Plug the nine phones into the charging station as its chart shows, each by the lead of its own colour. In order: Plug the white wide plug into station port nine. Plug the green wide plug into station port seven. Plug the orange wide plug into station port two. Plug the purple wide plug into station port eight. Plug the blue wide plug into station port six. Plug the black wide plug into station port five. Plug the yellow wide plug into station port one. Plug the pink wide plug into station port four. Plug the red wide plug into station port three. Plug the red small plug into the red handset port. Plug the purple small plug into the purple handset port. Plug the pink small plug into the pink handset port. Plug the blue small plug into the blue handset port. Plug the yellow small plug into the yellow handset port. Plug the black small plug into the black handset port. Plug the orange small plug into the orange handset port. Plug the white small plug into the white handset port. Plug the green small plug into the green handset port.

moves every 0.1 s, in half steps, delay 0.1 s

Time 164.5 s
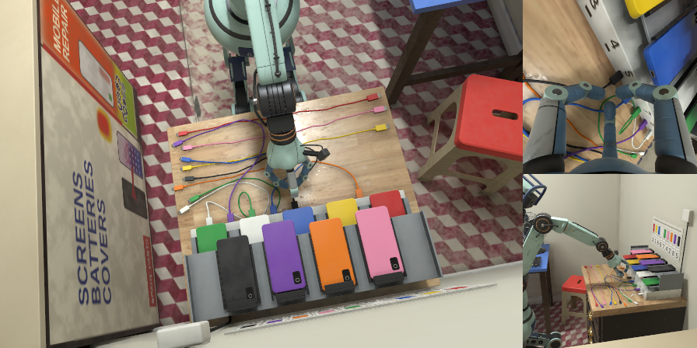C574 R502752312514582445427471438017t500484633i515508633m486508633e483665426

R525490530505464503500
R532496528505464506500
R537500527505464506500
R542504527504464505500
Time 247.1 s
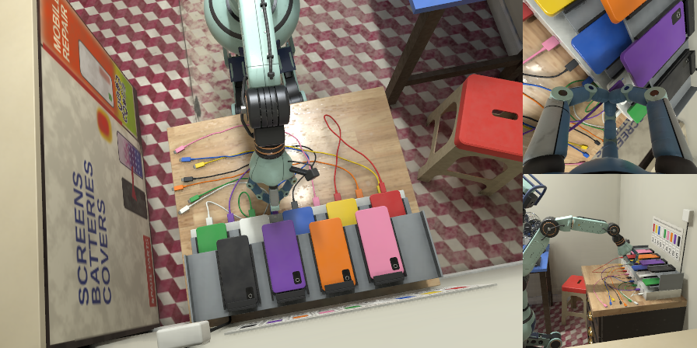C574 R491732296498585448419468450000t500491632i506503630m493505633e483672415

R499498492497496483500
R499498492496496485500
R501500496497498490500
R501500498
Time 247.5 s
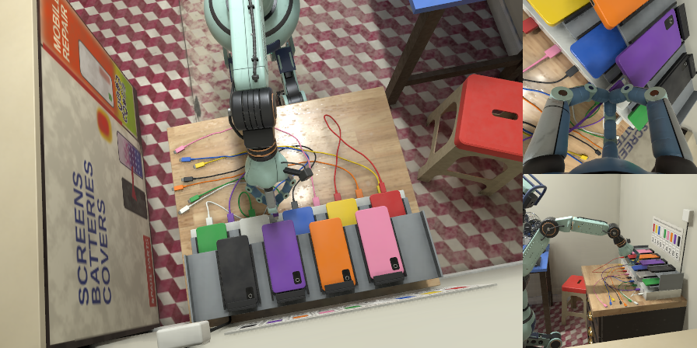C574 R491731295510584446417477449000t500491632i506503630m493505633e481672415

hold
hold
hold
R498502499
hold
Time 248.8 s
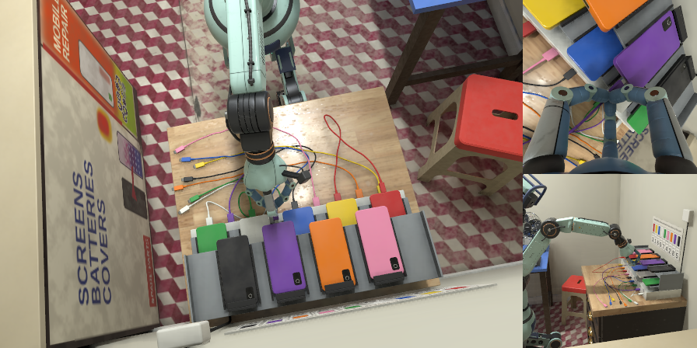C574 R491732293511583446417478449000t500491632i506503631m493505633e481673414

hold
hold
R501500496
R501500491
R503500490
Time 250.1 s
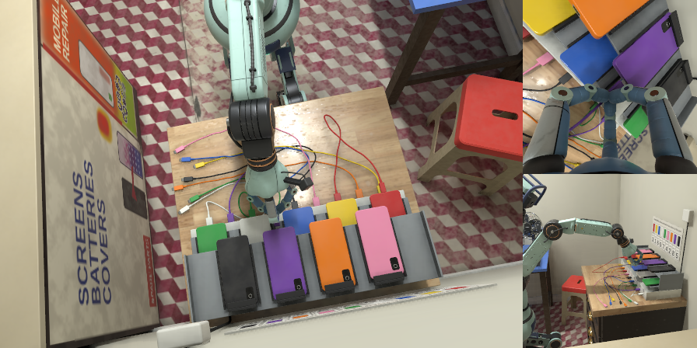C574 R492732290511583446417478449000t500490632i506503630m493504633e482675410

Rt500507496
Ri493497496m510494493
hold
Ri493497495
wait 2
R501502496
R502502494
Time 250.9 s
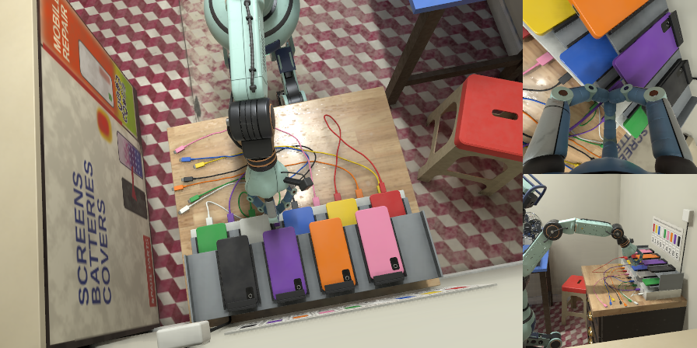C574 R492732290511583446417478449000t500491633i506502631m493504633e482675410

R503502490
R502502487
R502504484
R502504484
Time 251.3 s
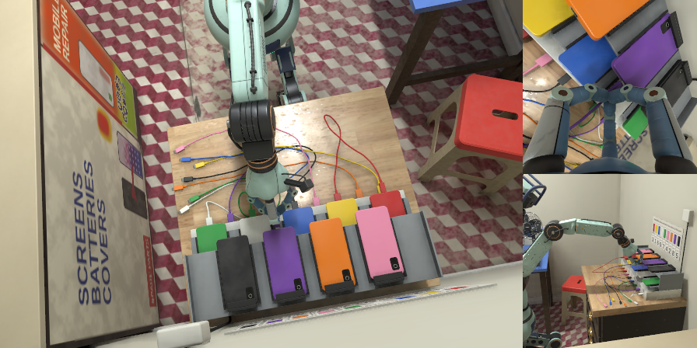C574 R492732288511584446417478449000t500490633i506502631m493504633e482677409

R503502485
hold
R501502491
R501502496
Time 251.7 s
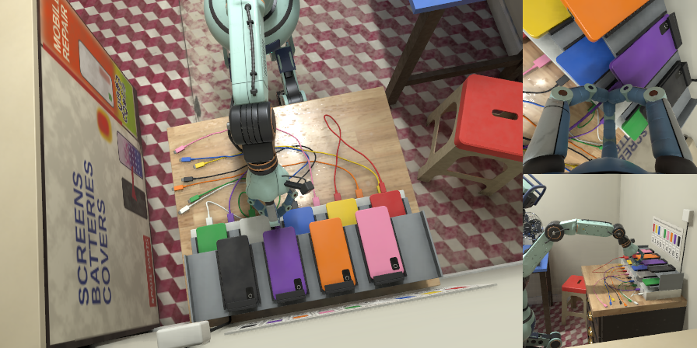C574 R492732288511584446417478449000t500490633i506502631m492504633e482677408

hold
R501500496
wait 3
Rt500506496i495498496m509495493
Rt500501498i500501499m503499496
Rt500496499i506504501m496503499
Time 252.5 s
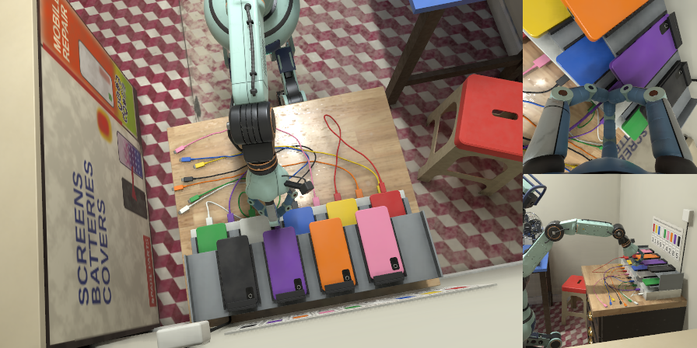C574 R492732288511584446417478449000t500490633i506502631m493504633e482677409

Rt500494500i508506502m494504500
Rt500494501m493504501
Rm496503501
Rt500499500
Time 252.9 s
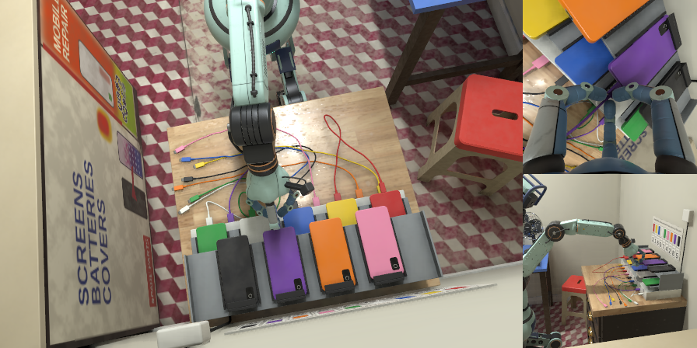C574 R492732287511583446417478449015t500484632i513508632m487507633e482677408

hold
hold
hold
R498480513502502501500m500499500
R494458530503508500500
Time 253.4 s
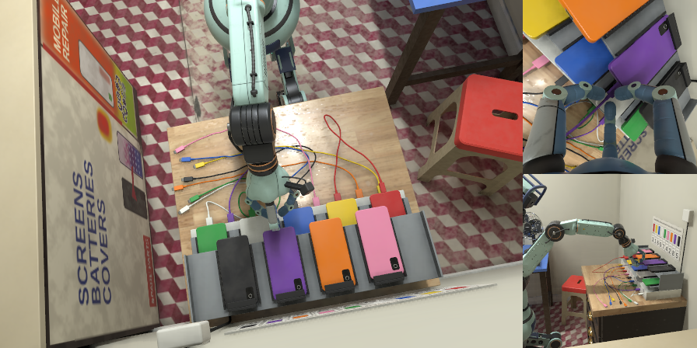C574 R492731288511584446417478449017t500484632i514508633m486509633e482677408

R487448550504520501500
R478454563507530500500
R460478567507534500500
R441504566510536500500
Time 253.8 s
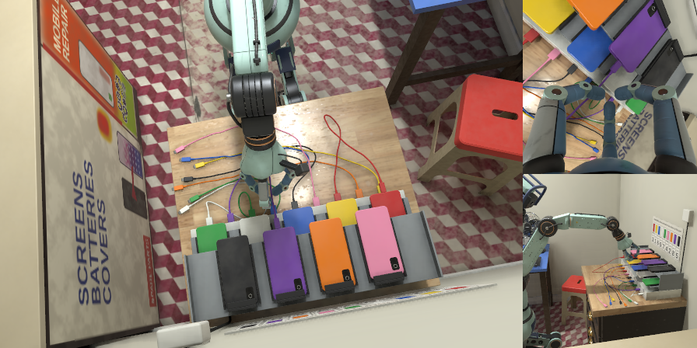C574 R488721299502585448410479463016t500484632i514508633m486508633e482671417

R430518563510536500500
R424524561508536499500
R423526563508536499500
R421526562511536498500
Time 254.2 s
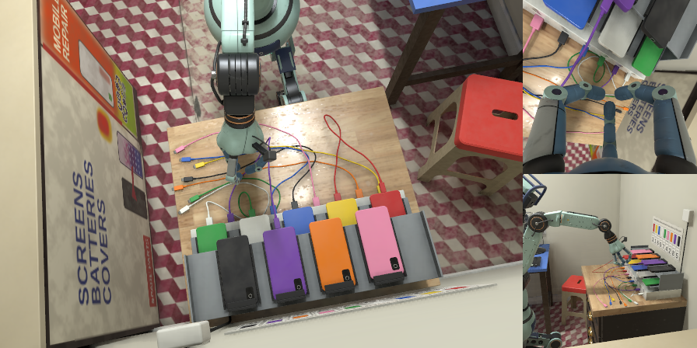C574 R472725314489588454402482488016t500484632i514508633m486508633e480664428

R423526560511536498500
R425524560510536500500
R425526560510536500500
R425530560508536499500
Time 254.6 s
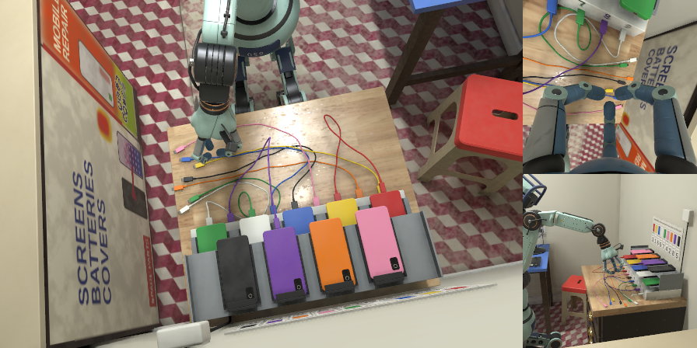C574 R455731328480591464402483513016t500484632i514508633m486508633e479662435

R432538554508536499500
R438548549508536499500
R448564542510536497500
R457576533508536496500
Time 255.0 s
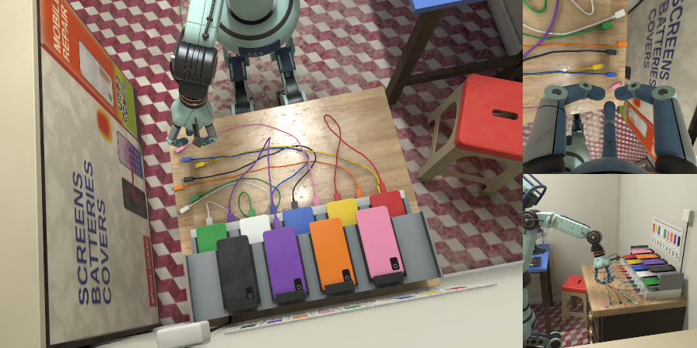C574 R439742341473594478410484542016t500484632i514508633m486508633e478661436

R468572524505530496500
R477558518504524498500
R489532509503514500500
hold
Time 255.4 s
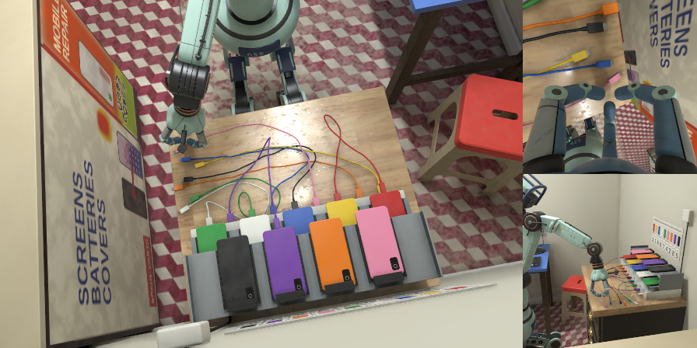C574 R433755345472595486419484557016t500484632i514508633m486508633e476663431

hold
hold
hold
R494518498500496500500
R488534496500494500500
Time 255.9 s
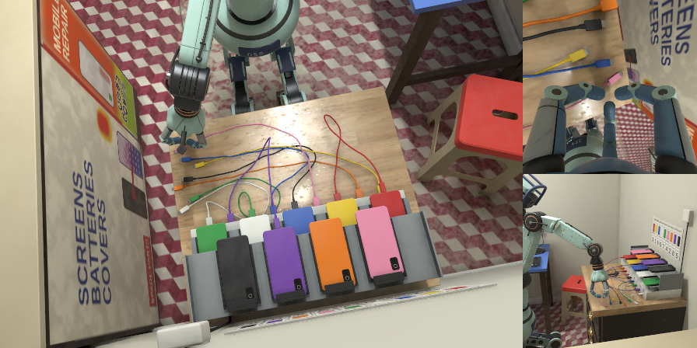C574 R433756345472595486418484556016t500484632i514508633m486508633e476663431

R486540495500494500500
R490536497500494500500
R493528500500496500500
R498520499
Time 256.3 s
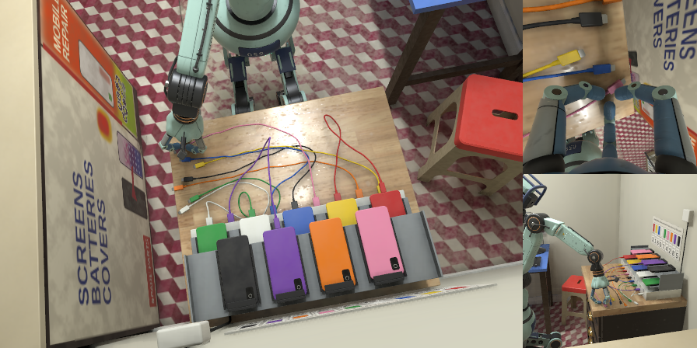C574 R431764345472595485416484552016t500484632i514508633m486508633e474665427

R500510500
R500506500
Rm499500501
hold
Rt500504501i496497501m503498501
hold
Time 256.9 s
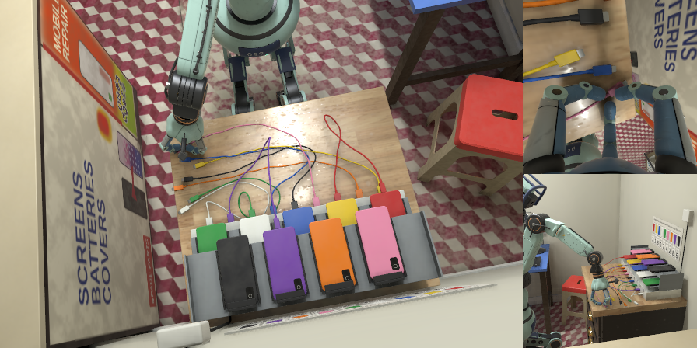C574 R431765345472595485416484552016t500484632i514509632m487508632e474665427

Rt500504501m503498501
Rt500499500i496497500m504497500
Ri496497500m504497500
Rm505497500
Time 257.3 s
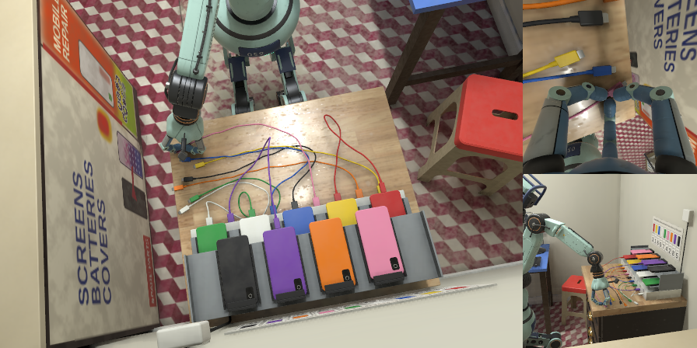C574 R430765344472595484416484552008t500487633i511507632m492504633e474665427

Ri496497501m505498500
Rm501500500
Ri496498501
Rt500502499i499500499m503498497
Rt500504498i497498498m507496496
Ri497498498m507496495
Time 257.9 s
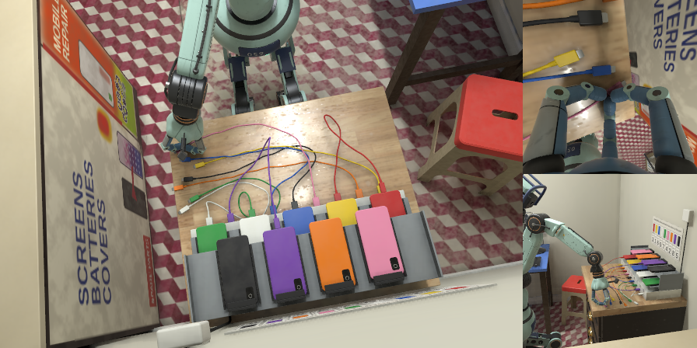C574 R430765344472595484416484552005t500486633i508505631m493504633e474665427

Ri496498498m507496495
Rt500504497i496498498m507496494
R500504500t500505497i495498498m508495494
R500496500i494497498
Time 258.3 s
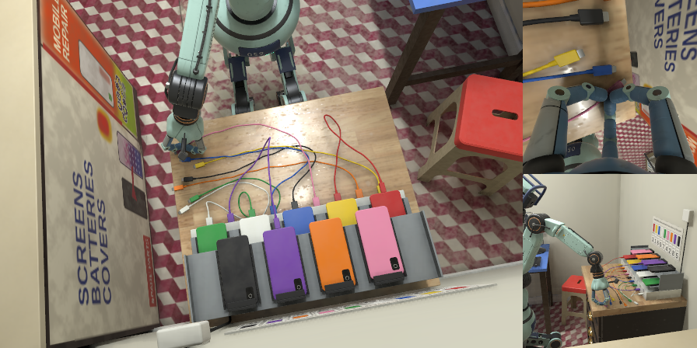C574 R431765345472595485416484552003t500487632i508504630m495503633e474665427

R500484500t500505497i494497497m509494493
R505464503i494497497m509495493
R509450504t500504498i495498498m508496495
R511446505
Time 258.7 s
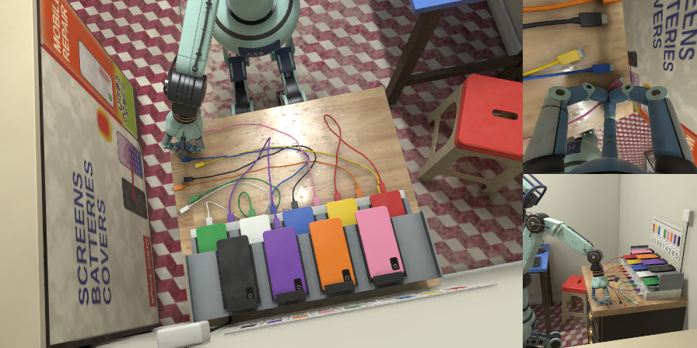C574 R431760345472595485416484552002t500488632i508503630m495503633e475664430

R508454506m508496494
R505472503t500505497m508495494
hold
hold
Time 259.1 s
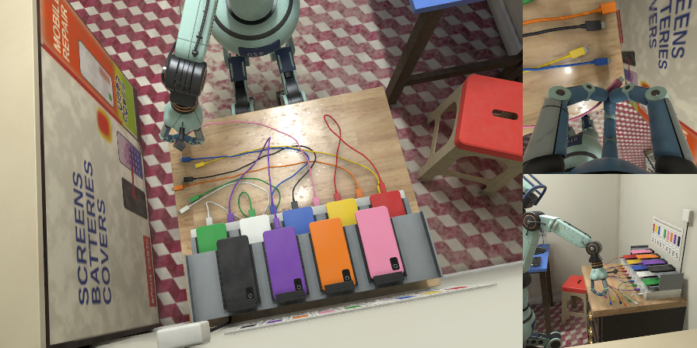C574 R433751346472595485416484552002t500488633i508503631m495503634e476662433

hold
hold
R526492509499494502500
R550484519499488502500i494498497m509495493
R572474529498484503500t500506497
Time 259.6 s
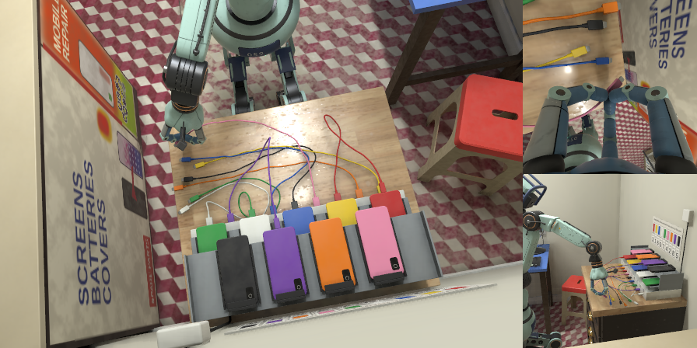C574 R437750347472595483415484550002t500488633i508503631m495503634e478661437

R584470533499482504500
R589470534500482503500t500506496i493497496m510494492
R590470535499482502500t500507495i492496495m511493491
R590470535499482502500i491496494m512493490
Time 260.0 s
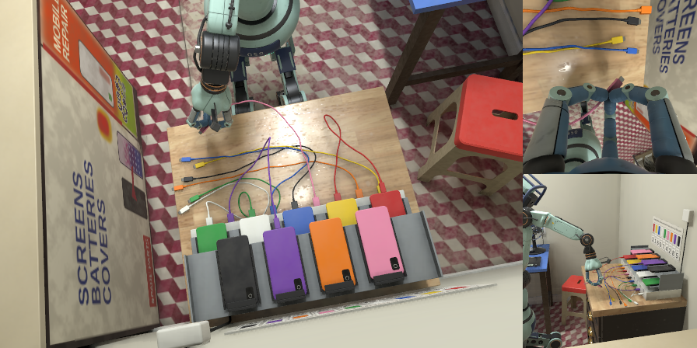C574 R455744354472593479409481538001t500489633i507503632m495503634e481657451

R593470532500480503500
R593472525500480503500
R594474516499480502500
R597474508499480502500
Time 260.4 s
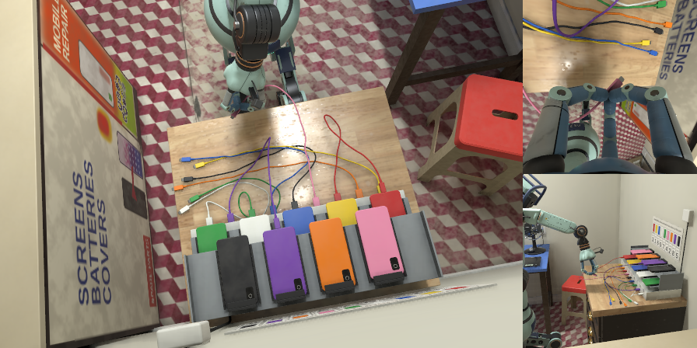C574 R475737360472592473405479524001t500489633i507503632m495503634e477656460

R597476498499482502500
R597478491499482502500
R598480486499480502500
R598480486499480502500
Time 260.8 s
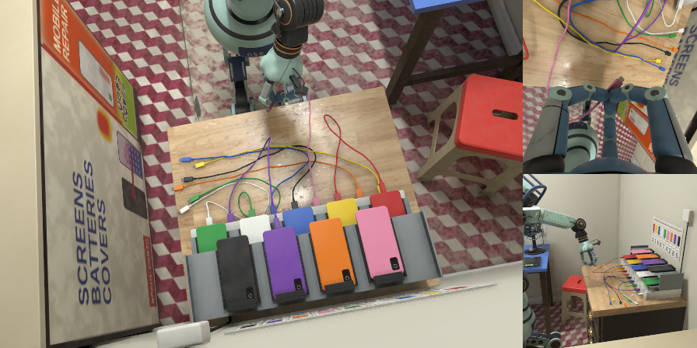C574 R497732359474591468403476511001t500489633i507503632m495503634e476657455

R596480485497480500500
R594480478496480502500
R591482469496480502500
R583486449496478502500
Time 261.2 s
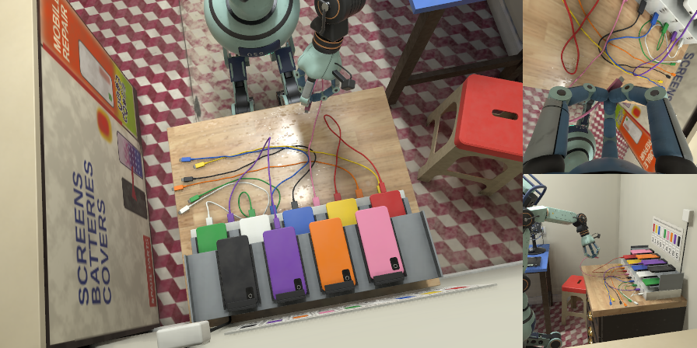C574 R518727354477590462403474497001t500489633i507503632m495503634e481659445

R567492430496478502500
R548498416496478502500
R535502407496478502500
R527502404494480501500
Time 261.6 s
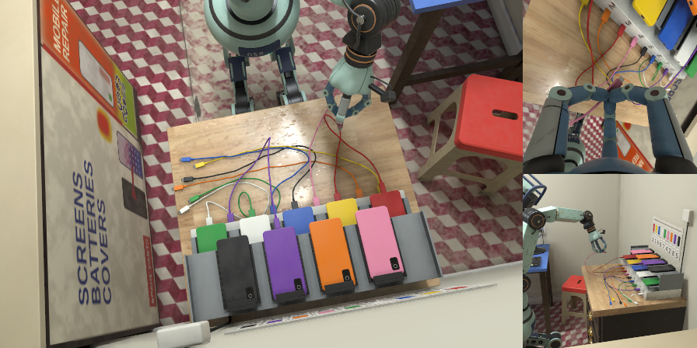C574 R532726338482589457406472481001t500489633i507503632m495503634e491664432

R524504401494480501500
R521504405494480501500
R523508409494480501500
R518518420494482501500
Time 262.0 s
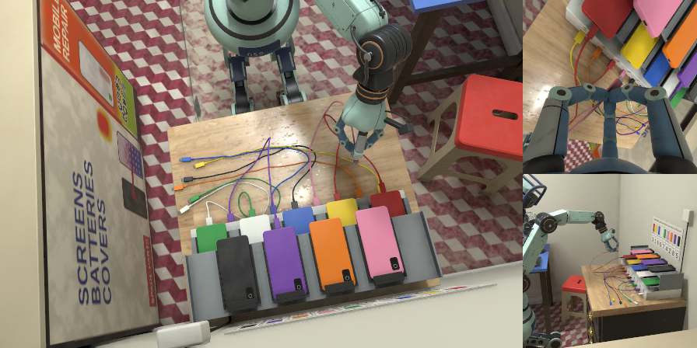C574 R538727317488587453410470468001t500489633i507503632m495503634e499673419

R515528430494484501500
R508520447494488501500
R502512460496494499500
R499504477t500506496i493497495m511494492
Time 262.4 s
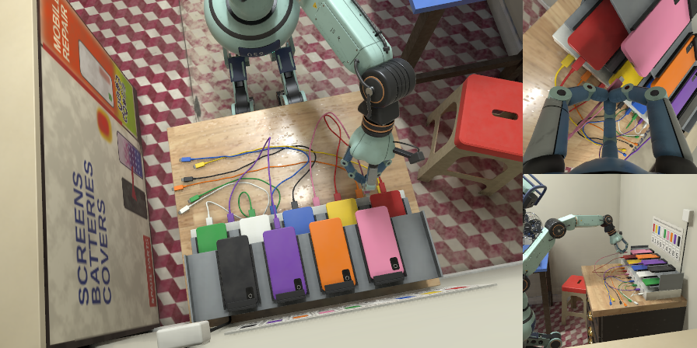C574 R541731304492586450414469460001t500489633i507503632m495503634e503680410

Ri494498496m509495493
Rt500505496
hold
hold
